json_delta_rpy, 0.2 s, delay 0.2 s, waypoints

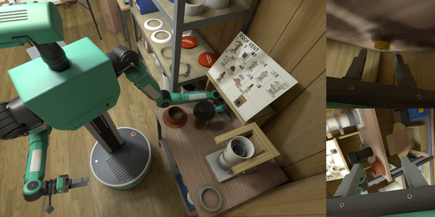R 287 -219 922, 38 81 -44, -22 -38 -90, 68. L 502 762 757, 82 15 -55, -19 98 -1, 46. Base. Camera 665 -17 1813, -43 35 -83, 65 76 -1

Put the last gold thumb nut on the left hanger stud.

{"right": {"position": {"x": -0.7, "y": -0.5, "z": 0.4}, "rotation": {"roll": -0.1, "pitch": -0.3, "yaw": 0.0}}, "left": {"position": {"x": 1.8, "y": 0.8, "z": -20.2}, "rotation": {"roll": 0.3, "pitch": -0.1, "yaw": 0.1}}, "base": {"forward": 0.0, "left": 0.0, "turn_left": -0.1}}
